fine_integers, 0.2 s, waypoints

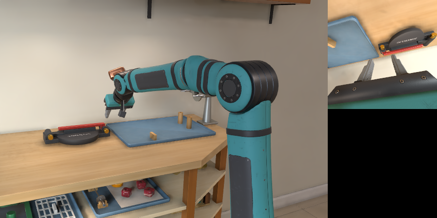R 839 -100 141, 65 -17 -74, 27 96 1, 50. Camera -286 674 530, 70 -66 -26, -68 -73 4
83911,-10020,14108,3301,23807,-1130,4963

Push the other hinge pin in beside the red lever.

83115,-9820,15077,3300,23838,-1121,4963
